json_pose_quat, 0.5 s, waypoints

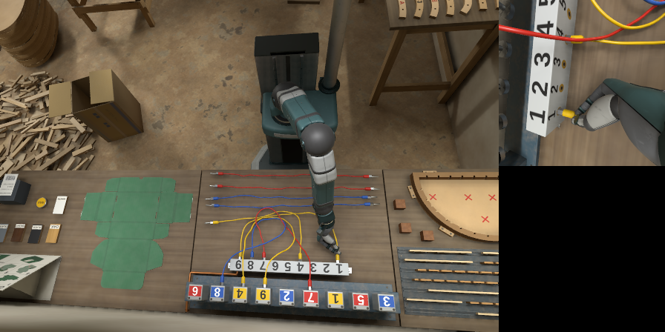R 595 195 34, 69 62 -38, -1 -51 -86, 0, tips 15 38 125, 16 53 126, 7 45 63. Base. Camera 755 30 1388, -37 -14 -92, -5 99 -14
{"arm": {"position": [0.595, 0.195, 0.034], "rotation": [0.458, -0.808, 0.188, -0.319], "gripper": 0.000, "thumb": [0.015, 0.038, 0.125], "index": [0.016, 0.053, 0.126], "middle": [0.007, 0.045, 0.063]}, "base": [0.000, 0.000, 0.000]}

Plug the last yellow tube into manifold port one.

{"arm": {"position": [0.598, 0.195, 0.035], "rotation": [0.460, -0.807, 0.187, -0.321], "gripper": 0.015, "thumb": [0.015, 0.026, 0.124], "index": [0.015, 0.068, 0.125], "middle": [0.007, 0.044, 0.073]}}
